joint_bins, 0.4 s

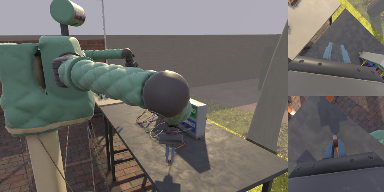R joints 94 65 -127 127 -107 96 5, 483 -431 49, -27 -48 -84, -88 48 0, 13. L joints 150 90 -146 137 -117 89 -98, 564 506 314, 40 29 -87, 59 -81 0, 24. Torso joints 718. Base. Camera 151 -1140 590, 28 92 -28, 96 -29 -2

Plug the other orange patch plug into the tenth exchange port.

145 124 121 152 94 128 69 0 127 128 127 128 127 127 128 55 129 128 128 128
